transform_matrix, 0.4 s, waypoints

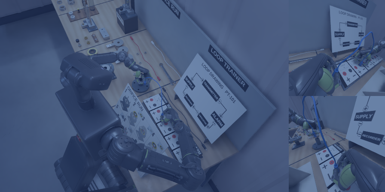R 404 -43 53, -36 62 -69, 85 52 2, 2, tips 20 33 107, 18 57 108, 7 45 63, -10 43 56, -22 42 50. L 427 159 127, -27 -69 -67, -93 37 0, 1, tips 16 -35 106, 19 -58 107, 7 -45 63, -10 -44 56, -22 -42 51. Base. Camera -86 -566 1294, 32 47 -82, 82 -58 -1
right matrix: -0.372 0.855 -0.362 0.404 0.584 0.519 0.624 -0.043 0.722 0.020 -0.692 0.053; gripper: 0.002; thumb: 0.020 0.033 0.107; index: 0.018 0.057 0.108; middle: 0.007 0.045 0.063; ring: -0.010 0.043 0.056; little: -0.022 0.042 0.050
left matrix: -0.252 -0.928 -0.275 0.427 -0.625 0.373 -0.686 0.159 0.739 -0.001 -0.674 0.127; gripper: 0.001; thumb: 0.016 -0.035 0.106; index: 0.019 -0.058 0.107; middle: 0.007 -0.045 0.063; ring: -0.010 -0.044 0.056; little: -0.022 -0.042 0.051
base: 0.000 0.000 0.000

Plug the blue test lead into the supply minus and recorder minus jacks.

right matrix: -0.365 0.855 -0.369 0.404 0.581 0.519 0.627 -0.043 0.727 0.015 -0.686 0.051; gripper: 0.008; thumb: 0.020 0.028 0.108; index: 0.018 0.060 0.108; ring: -0.010 0.044 0.055
left gripper: 0.000; thumb: 0.017 -0.044 0.102; index: 0.021 -0.046 0.100; ring: -0.010 -0.044 0.055; little: -0.021 -0.042 0.051
